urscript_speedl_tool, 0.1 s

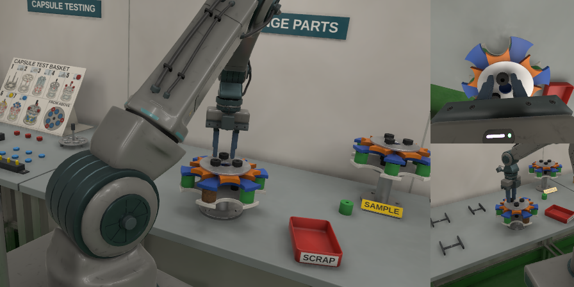R 50 323 939, -1 100 1, 100 1 0, 36. Base. Camera 476, 3 30 95, 100 -8 0

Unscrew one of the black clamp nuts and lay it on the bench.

speedl(in_tool([0.002, -0.002, -0.004, -0.01, -0.03, 2.24]), a=5)
rq_move(172)
set_base([0.000, 0.000, 0.00])
